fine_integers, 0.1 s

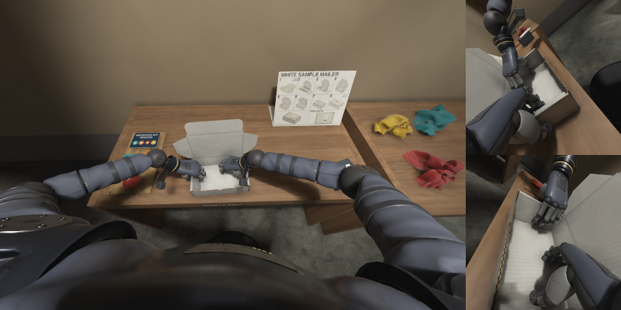R 447 66 17, 0 0 -100, 25 97 0, 66, tips 15 8 124, 21 89 125, 4 90 125, -12 92 121, -27 93 108. L 393 230 28, 1 -1 -100, -25 97 -1, 21, tips 15 -31 124, 21 -67 125, 4 -67 125, -12 -67 122, -28 -64 109. Base. Head 8 57. Camera 115 8 720, 54 8 -84, 14 -99 0
44729,6624,1683,3896,31166,57,6632,1520,837,12403,2075,8912,12550,405,9025,12476,-1211,9158,12122,-2734,9276,10793,39277,23004,2820,-4015,31055,-149,2111,1531,-3105,12366,2117,-6690,12537,430,-6741,12471,-1217,-6662,12200,-2800,-6430,10911,0,0,0,1406,10005

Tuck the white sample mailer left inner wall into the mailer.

44450,5859,-153,3902,31267,-323,7160,1522,330,12418,2145,9006,12562,393,8957,12529,-1208,9174,12122,-2779,9216,10788,39278,23624,2308,-4071,31145,-14,564,1731,-5253,11566,2013,-5341,12137,430,-6046,12278,-1173,-6143,12081,-2789,-6470,10913,-5,0,2,1413,10002
